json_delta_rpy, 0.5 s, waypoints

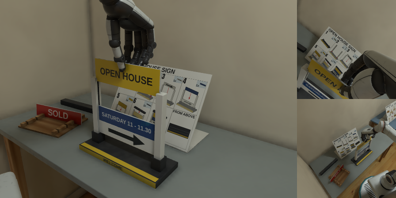R 509 69 327, 0 0 -100, 92 38 0, 0, tips 23 57 176, 30 78 177, 7 76 176, -18 85 173, -39 88 155. Base. Camera 161 -524 467, 56 76 -34, 81 -59 2

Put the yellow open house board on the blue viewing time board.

{"arm": {"position": {"x": -0.2, "y": 0.6, "z": -53.1}, "rotation": {"roll": 0.1, "pitch": 0.7, "yaw": -0.5}, "thumb": {"thumb_x": 2.2, "thumb_y": 26.8, "thumb_z": -10.9}, "index": {"index_x": -1.3, "index_y": -14.3, "index_z": -6.0}, "middle": {"middle_x": 0.3, "middle_y": -12.0, "middle_z": -5.9}, "ring": {"ring_x": 0.0, "ring_y": 0.5, "ring_z": 0.0}, "little": {"little_x": 0.0, "little_y": -0.2, "little_z": 0.0}}, "base": {"forward": -0.1, "left": 0.0, "turn_left": 0.0}}
